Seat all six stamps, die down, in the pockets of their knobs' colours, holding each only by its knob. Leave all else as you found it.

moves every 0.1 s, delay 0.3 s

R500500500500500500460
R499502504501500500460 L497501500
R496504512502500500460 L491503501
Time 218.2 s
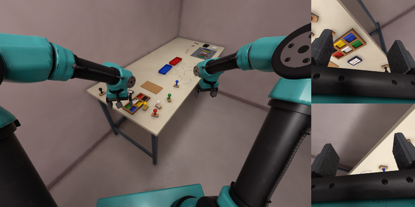C546 R571622391500600500401500488094 L450613364500600500401500488094

R492509524505500501460 L480507503
R487514537508500501468 L469511504
R484516546510500501500 L461514504
R483518550510500501500 L456516505
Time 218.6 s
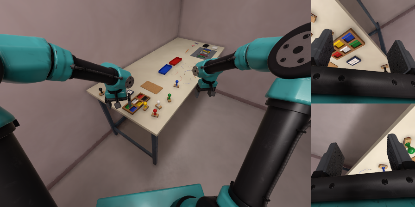C546 R570624395500600502401500488071 L448614365500600501401500488094

R482518551511500501500 L454517506
R481519552512500501500 L453517506
R482518551511500501500 L457515505
R482518552511500502500 L459515505
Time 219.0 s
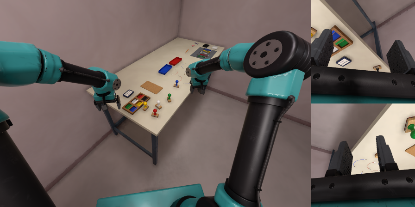C546 R564631415498599516401500488043 L430621367500600500401500488094

R482517552512500502500 L468512503
R483518551512500501500 L479507502
R483518550511500501500 L488503502
R483516547510500501500
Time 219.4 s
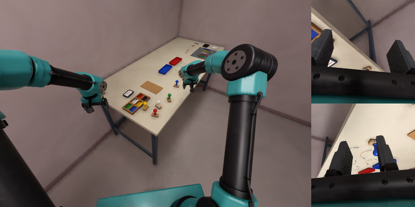C546 R556639438496595531401500488043 L411628369500600500401500488094

R486513540509500501500
R491509527507500501500
R495504515
hold
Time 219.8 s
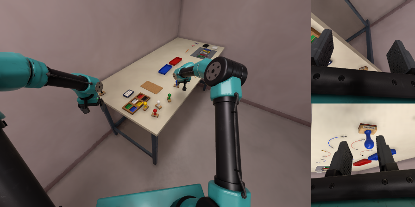C546 R548647459495589545401500488043 L407629369500600500401500488094

R500499501501500500500
hold
hold
R499502505
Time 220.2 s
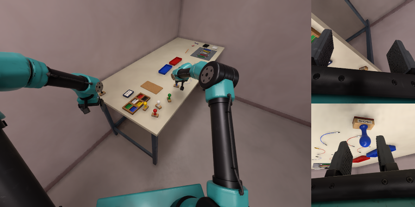C546 R546648464494587549401500488043 L407629369500600500401500488094

R499505512
R497510521 L500501500
R497514531
R496520532
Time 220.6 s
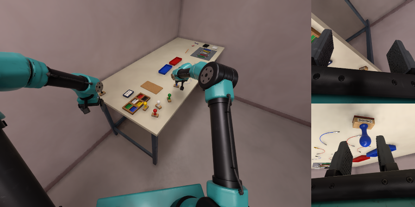C546 R546649466494587550401500488043 L407629369500600500401500488094

R497524525
R498522515
R500517507
R500509502
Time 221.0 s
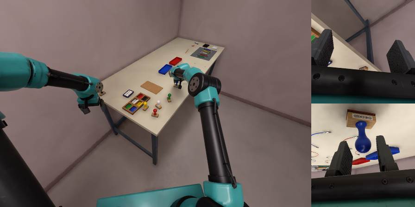C546 R545656478494587549401500488043 L407629369500600500401500488094

hold
hold
hold
R500500500500500500469
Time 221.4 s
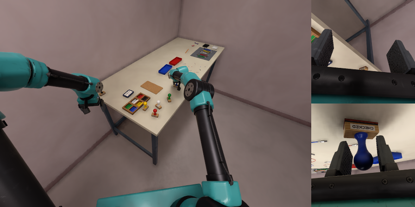C546 R545663481494587549401500488043 L407629369500600500401500488094

hold
hold
hold
hold
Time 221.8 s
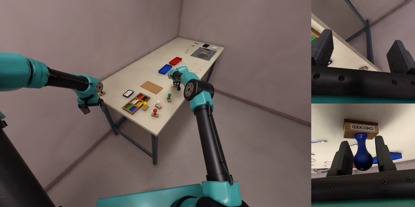C546 R545662481494587550401500488035 L407629369500600500401500488094

hold
R500496500
R498490499
R491483493500498500500
R479479484500496500500
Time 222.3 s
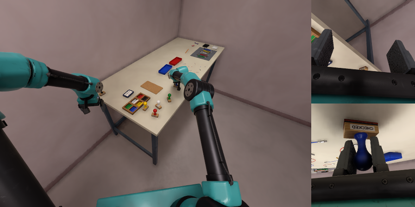C546 R545662481494587550401500488026 L407629369500600500401500488094

R468481476500492500500
R461489470500486500500
R457496468500483500500
R457500467499482500500
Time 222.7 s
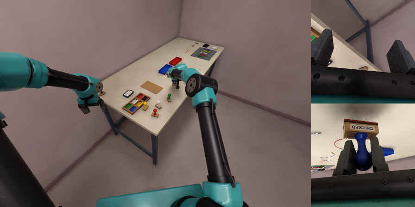C546 R538655476492586550401500484026 L407629369500600500401500488094

R457501467499482500500
R457501467500482500500
R456501467500482500500
R456500467499482500500
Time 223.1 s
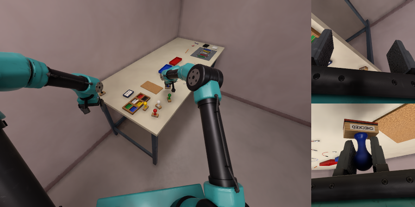C546 R520653462480587546408500460026 L407629369500600500401500488094

R457501467499482500500
R458501467499482500500
R457501467500482500500
R456500467500482501500
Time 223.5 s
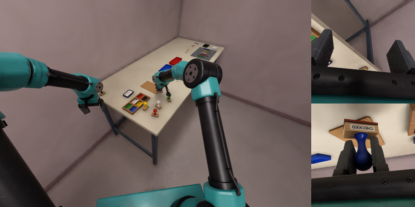C546 R501653447469587539423501437026 L407629369500600500401500488094

R457501467499482500500
R457501466499482500500
R457501466500482500500
R456500466500482500500
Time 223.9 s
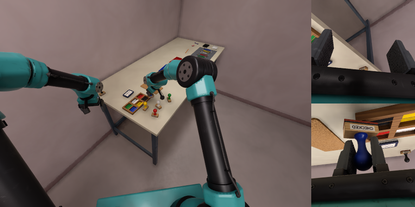C546 R482653433459587529442501418026 L407629369500600500401500488094

R458501468499482500500
R461502469499483500500
R467503473500486501500
R474505479500490501500
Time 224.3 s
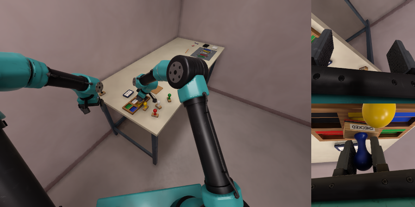C546 R463654418453587517467501406026 L407629369500600500401500488094

R484505487499495500500
R492504494
R498502499500499500500
hold
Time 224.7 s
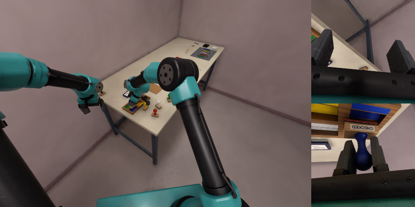C546 R450656407451587508485500401026 L407629369500600500401500488094

R500500500
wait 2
R501501499500501500500
R503502498500501499500
R504502497500501499500
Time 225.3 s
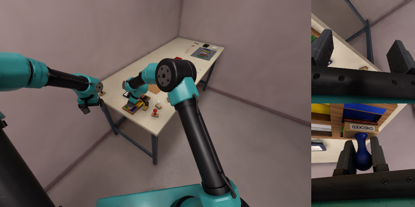C546 R448656406451587507486500401026 L407629369500600500401500488094

R504502497500501499500
R502503499
R501504500
R500504500
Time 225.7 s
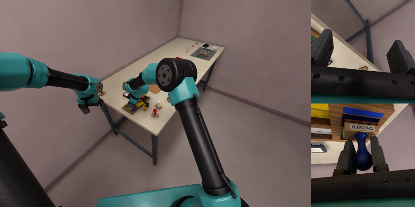C546 R450657405452587508485500401026 L407629369500600500401500488094

R500504500
R500505500
R500505500
R500504500
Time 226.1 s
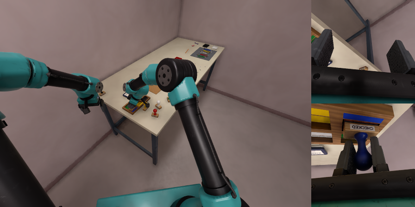C546 R450659405452587508484500401026 L407629369500600500401500488094

R500503500
R500502500
hold
hold
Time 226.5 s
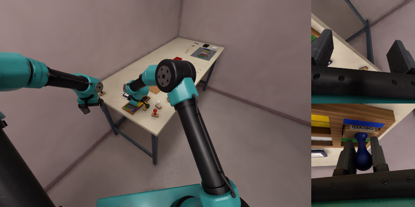C546 R450661405452587508484500401026 L407629369500600500401500488094

R500502500500500500517
hold
hold
hold
R500497499
